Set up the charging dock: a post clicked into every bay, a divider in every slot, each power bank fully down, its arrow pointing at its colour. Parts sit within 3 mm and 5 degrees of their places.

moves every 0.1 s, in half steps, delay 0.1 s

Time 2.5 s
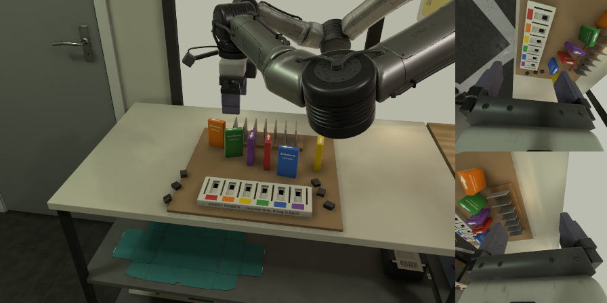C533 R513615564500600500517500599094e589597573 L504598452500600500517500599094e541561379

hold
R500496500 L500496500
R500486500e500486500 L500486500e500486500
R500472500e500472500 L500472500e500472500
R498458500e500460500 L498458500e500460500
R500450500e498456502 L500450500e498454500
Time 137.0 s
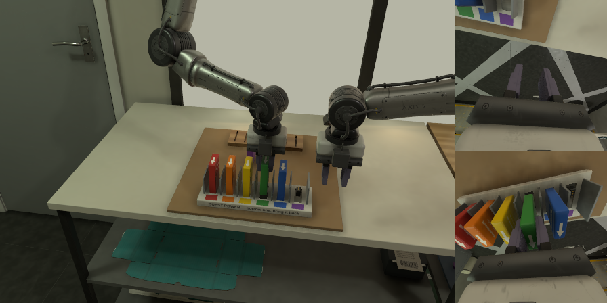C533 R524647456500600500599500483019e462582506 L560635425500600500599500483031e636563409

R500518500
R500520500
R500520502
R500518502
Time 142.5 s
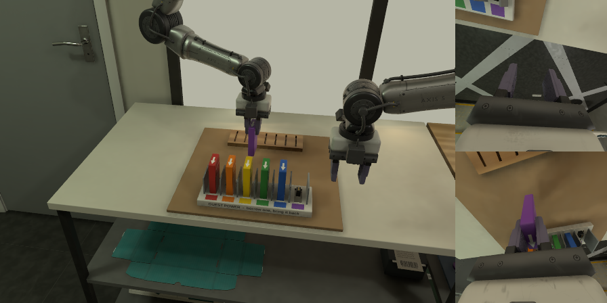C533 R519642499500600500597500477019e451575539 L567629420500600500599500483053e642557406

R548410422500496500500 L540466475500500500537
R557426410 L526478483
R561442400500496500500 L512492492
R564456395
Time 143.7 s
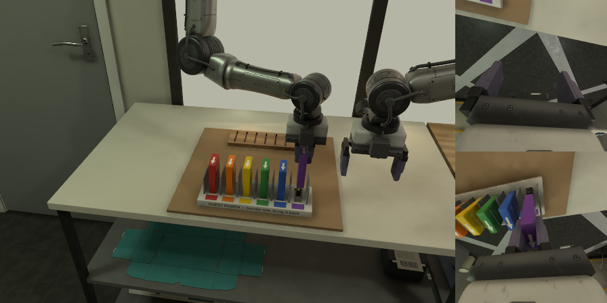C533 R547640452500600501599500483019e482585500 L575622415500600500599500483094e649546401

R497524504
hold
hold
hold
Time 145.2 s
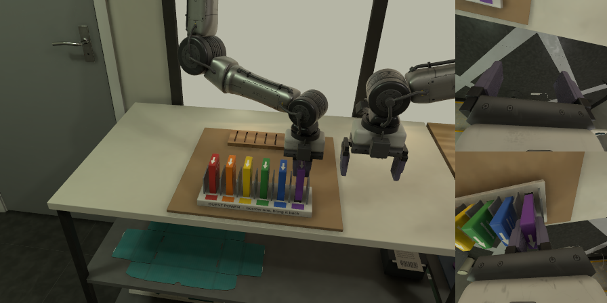C533 R547648452500600500599500483019e483585500 L574622415500600500599500483094e649545401

R500520500
R500518502
hold
hold
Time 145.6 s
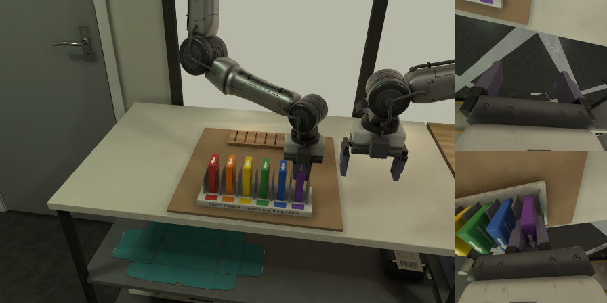C533 R547651452500600500599500483019e484585500 L574622415500600500599500483094e649546401

hold
R500506500500500500513
R500502500
R500500500
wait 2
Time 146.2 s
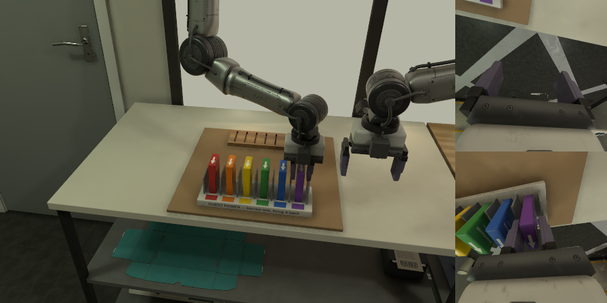C533 R547651452500600500599500483032e484585500 L574622415500600500599500483094e649546401

R500498500
R500488500
R500474500500500500540
R498450502500500500540
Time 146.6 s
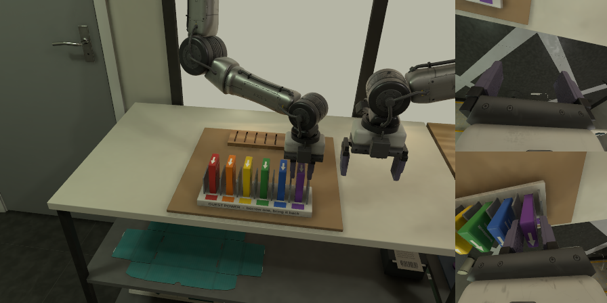C533 R547649452500600500599500483032e484585500 L574622415500600500599500483094e649546401

R491430506500500500540e482500511
R472416519500500500540e463500523
R451416533500500500540
R441426539500500500540
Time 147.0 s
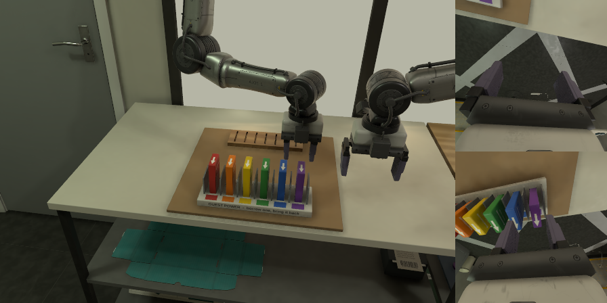C533 R543635454500600500599500483056e479585502 L575622415500600500599500483094e649546401

R445440538500500500534
R460458529
R474474517
R486488507
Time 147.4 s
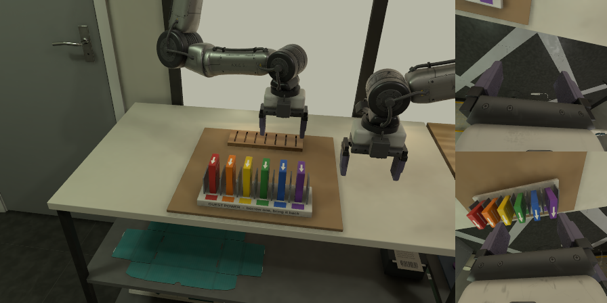C533 R533623461500600500599500483092e468584508 L574622415500600500599500483094e649546401

hold
hold
hold
hold
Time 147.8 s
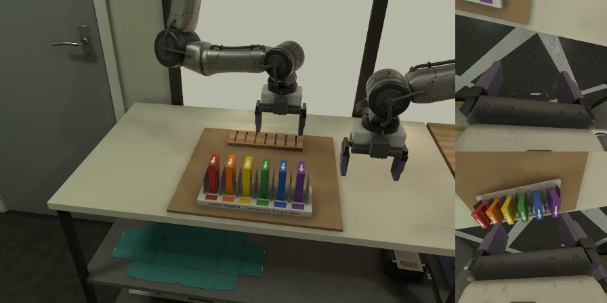C533 R532622462500600500599500483094e466584509 L574622415500600500599500483094e649546401

hold
hold
hold
hold
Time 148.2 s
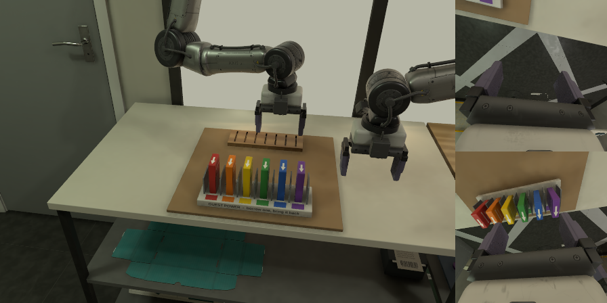C533 R532622462500600500599500483094e466584509 L574622415500600500599500483094e649546401

hold
hold
hold
hold
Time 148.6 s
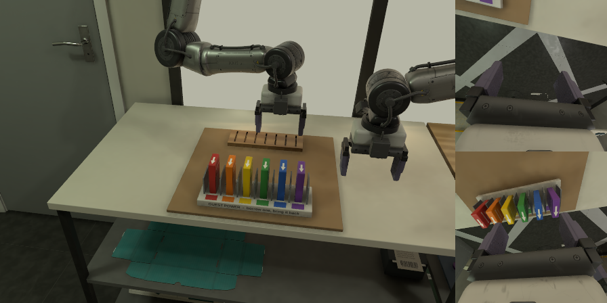C533 R532622462500600500599500483094e466584509 L574622415500600500599500483094e649546401

done
